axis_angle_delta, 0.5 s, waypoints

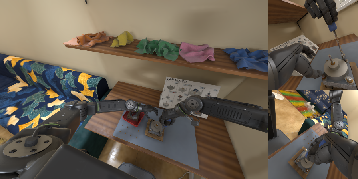R 401 -74 242, -9 -10 -99, -19 98 -8, 17, tips 13 23 104, 20 50 105, 4 56 105, -9 36 47, -18 35 43. L 477 7 152, -2 -52 -85, -52 73 -43, 49, tips 13 -8 104, 20 -70 106, 5 -70 105, -8 -34 55, -18 -33 50. Base. Camera 130 28 753, 66 23 -71, 33 -94 0

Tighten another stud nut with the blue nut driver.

right position: -0.1 0.0 -0.2; rotation: 0.07 0.01 -1.00 13.6; gripper: 0.2; thumb: 0.1 2.1 -0.7; index: -0.1 -0.5 -0.2; middle: 0.0 -1.5 -0.6; ring: 0.0 0.0 0.0; little: 0.0 0.0 0.0
left position: 0.0 -0.1 0.0; gripper: 5.0; thumb: 0.0 0.0 0.0; index: 0.0 0.0 0.0; middle: 0.0 0.0 0.0; ring: 0.0 0.0 0.0; little: 0.0 0.0 0.0
base: 0.0 0.0 0.0
